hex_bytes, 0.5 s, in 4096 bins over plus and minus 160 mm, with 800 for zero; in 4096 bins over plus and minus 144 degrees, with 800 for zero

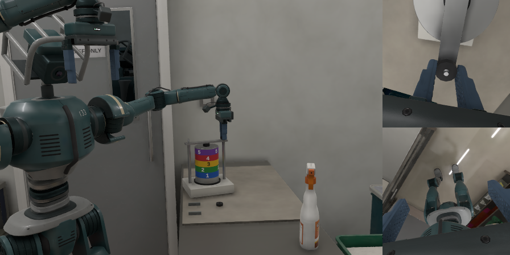R -230 29 866, 0 100 0, -64 0 -77, 110. L 135 343 1615, 0 100 0, -16 0 99, 26. Base. Camera 601, -1 18 98, 100 3 0

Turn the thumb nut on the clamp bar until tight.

8008008008008008000008008008008008007F5A99800800800
